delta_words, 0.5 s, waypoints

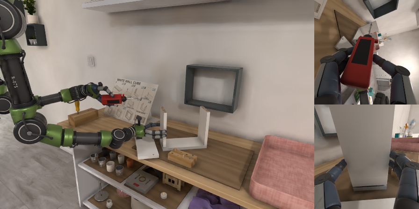R 28 425 925, 99 -3 15, 15 -1 -99, 93, tips 0 -54 145, 12 56 147, -12 56 147. L -239 293 1024, 93 31 -18, 19 -86 -47, 35, tips 0 19 141, 12 -33 148, -12 -33 148. Base. Camera 1314, 0 30 95, 100 -1 0

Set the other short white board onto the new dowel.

R left 2 down 24 near 1 tipleft 2 close 15t500541493i500465497m500464497 L right 1 tipaway 0 close 15t500469482i500535489m500534489 B500500500
